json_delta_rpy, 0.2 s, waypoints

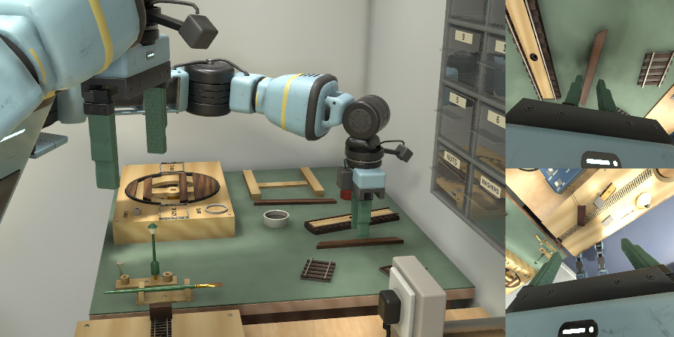R 422 -95 1119, 0 0 -100, 0 -100 0, 110. L 616 441 839, -1 0 -100, 38 -92 0, 27. Base. Camera 700 -684 1316, -24 92 -31, 97 25 0

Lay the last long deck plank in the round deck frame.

{"left": {"position": {"x": 0.4, "y": -0.6, "z": -0.2}, "rotation": {"roll": 0.0, "pitch": -0.1, "yaw": -0.4}}, "base": {"forward": -0.1, "left": -0.1, "turn_left": 0.0}}
